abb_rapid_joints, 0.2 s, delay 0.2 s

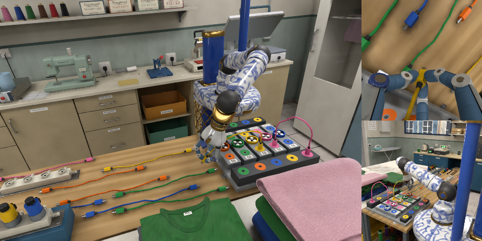R joints 1 68 -58 66 38 66 120, 548 -346 78, -14 -27 -95, -97 -16 19, 9, tips 0 -14 143, 11 6 142, -9 7 142. Torso joints 584. Base. Camera 1162 -591 612, -85 22 -48, 28 96 -7
MoveAbsJ [1.0,67.9,-58.2,65.9,38.3,65.7,120.3], vmax, fine, tool0;
g_MoveTo 9.1;
Set_thumb [0.0,-13.8,143.2];
Set_index [11.0,6.2,142.4];
Set_middle [-9.1,6.7,142.0];
Set_torso [583.5];
Set_base [0.0,0.0,0.0];

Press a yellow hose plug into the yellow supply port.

MoveAbsJ [6.4,58.3,-50.1,67.0,38.9,68.6,96.5], vmax, fine, tool0;
g_MoveTo 24.3;
Set_thumb [0.0,12.8,124.8];
Set_index [-21.0,-12.8,111.4];
Set_middle [18.9,-14.3,115.0];
Set_base [0.0,-0.1,0.0];
